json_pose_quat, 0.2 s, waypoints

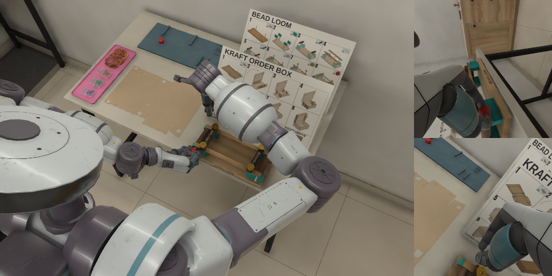R 670 23 939, -25 -2 -97, 97 4 -25, 0, tips 21 45 154, 24 70 155, 9 55 93. L 523 24 861, 87 -7 -48, 8 100 -1, 6, tips 24 -40 153, 24 -75 154, 9 -56 79. Base. Camera -41 -398 2068, 45 28 -85, 47 -88 -5
{"right": {"position": [0.670, 0.023, 0.939], "rotation": [0.084, -0.686, -0.717, 0.094], "gripper": 0.000, "thumb": [0.021, 0.045, 0.154], "index": [0.024, 0.070, 0.155], "middle": [0.009, 0.055, 0.093]}, "left": {"position": [0.523, 0.024, 0.861], "rotation": [0.509, 0.031, 0.860, -0.022], "gripper": 0.006, "thumb": [0.024, -0.040, 0.153], "index": [0.024, -0.075, 0.154], "middle": [0.009, -0.056, 0.079]}, "base": [0.000, 0.000, 0.000]}

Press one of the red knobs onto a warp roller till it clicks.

{"right": {"position": [0.670, 0.018, 0.939], "index": [0.024, 0.070, 0.154]}, "left": {"position": [0.523, 0.024, 0.862], "gripper": 0.000, "thumb": [0.026, -0.063, 0.144], "index": [0.028, -0.053, 0.145], "middle": [0.009, -0.055, 0.080]}}
